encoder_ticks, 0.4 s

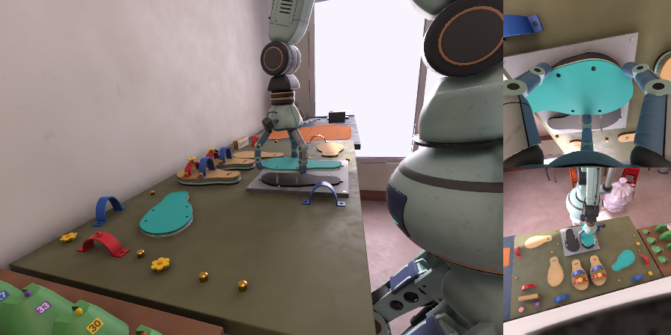R joints 11 16 137 5 19 24, 301 -61 64, 0 0 -100, 76 -64 0, 116, tips 0 -66 147, 58 32 147, -58 33 146. Torso joints 261. Base. Camera 161 571 254, 33 -90 -29, -94 -32 -8
2170,2227,3607,2109,2261,2327,116,0,-66,147,58,32,147,-58,33,146,261,0,0,2048

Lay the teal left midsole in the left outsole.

2171,2244,3606,2114,2244,2325,102,0,-59,148,46,28,148,-46,27,147,261,0,0,2048
